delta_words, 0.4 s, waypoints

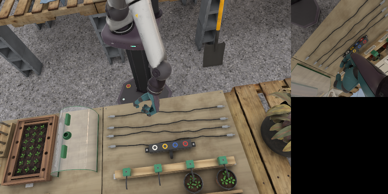R -118 748 353, -82 47 -31, 53 84 -12, 12, tips 17 27 106, 17 66 108, 6 43 74, -10 40 66, -21 39 59. Base. Camera 958, -10 87 49, 99 11 0

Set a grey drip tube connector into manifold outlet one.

R left 61 down 28 near 38 tipnear 13 cw 23 tipright 14 open 1t500500500i500500500m500500500l500500500
